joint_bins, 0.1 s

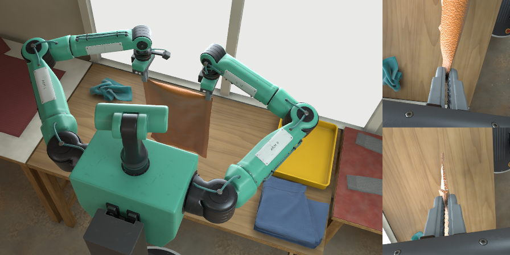R joints 95 28 -80 102 -83 101 -15, 546 -76 551, -2 -1 -100, -100 0 2, 6. L joints 103 44 -90 108 102 -96 -26, 544 193 553, -1 0 -100, -100 1 1, 4. Torso joints 898. Base. Camera -481 -323 1780, 56 17 -81, 33 -94 3

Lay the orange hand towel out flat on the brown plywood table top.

127 132 129 137 130 127 134 17 129 129 127 136 130 129 135 0 128 128 128 128
